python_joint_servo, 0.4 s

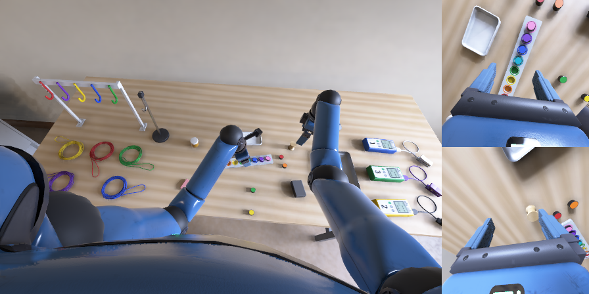R joints 5 40 57 2 -95 -80, 669 -261 82, 5 4 -100, -96 27 -4, 94. L joints -25 10 103 7 -92 143, 506 -9 83, 26 -25 -93, -87 -47 -12, 78. Torso joints 693. Camera 97 13 803, 51 10 -85, 19 -98 0
right.servo_j([0.093, 0.696, 1.001, 0.043, -1.653, -1.391])
right.gripper.move(0.094)
left.servo_j([-0.432, 0.170, 1.789, 0.117, -1.611, 2.500])
left.gripper.move(0.078)
torso.move(0.693)

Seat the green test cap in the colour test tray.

right.servo_j([0.091, 0.702, 0.990, 0.039, -1.656, -0.538])
left.servo_j([-0.259, -0.019, 2.056, 0.150, -1.633, 2.330])
left.gripper.move(0.094)
